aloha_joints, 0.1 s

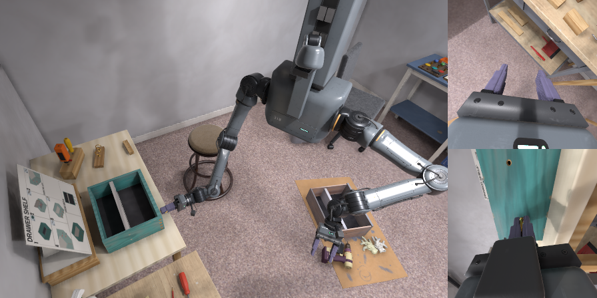R joints 16 11 -35 38 56 9 127, 598 -391 935, 89 -45 0, -8 -16 -98, 7. L joints 81 79 -109 130 -39 -50 -49, 451 362 1116, 63 13 -77, 21 -98 0, 60. Torso joints 786. Base. Camera 1099 241 2222, -59 -35 -72, -55 83 5
[1.419, 1.382, -1.897, 2.260, -0.676, -0.869, -0.851, 0.64, 0.288, 0.190, -0.619, 0.661, 0.981, 0.165, 2.208, 0.08, 0.786, 0.000, 0.000, 0.000]

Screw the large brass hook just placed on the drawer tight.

[1.420, 1.383, -1.896, 2.262, -0.680, -0.868, -0.848, 0.64, 0.280, 0.182, -0.585, 0.673, 0.968, 0.187, 2.356, 0.50, 0.786, 0.000, 0.000, 0.000]
